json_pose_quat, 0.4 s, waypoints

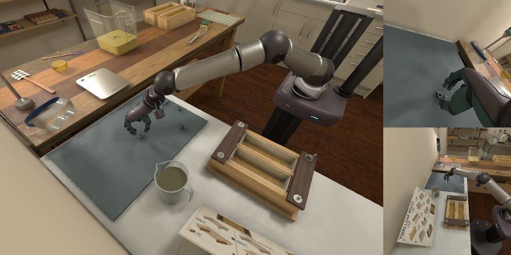R 670 -461 55, 0 0 -100, 70 -71 0, 28, tips 15 25 124, 24 68 125, 7 69 126, -10 40 66, -22 39 59. Base. Camera 946 -46 625, -55 -35 -76, -59 81 5
{"arm": {"position": [0.670, -0.461, 0.055], "rotation": [0.001, 0.926, 0.379, 0.000], "gripper": 0.028, "thumb": [0.015, 0.025, 0.124], "index": [0.024, 0.068, 0.125], "middle": [0.007, 0.069, 0.126], "ring": [-0.010, 0.040, 0.066], "little": [-0.022, 0.039, 0.059]}, "base": [0.000, 0.000, 0.000]}

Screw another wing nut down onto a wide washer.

{"arm": {"position": [0.671, -0.463, 0.023], "rotation": [0.001, 0.918, 0.396, 0.000], "thumb": [0.014, 0.025, 0.124], "index": [0.024, 0.069, 0.125], "middle": [0.007, 0.069, 0.125], "little": [-0.021, 0.038, 0.059]}}
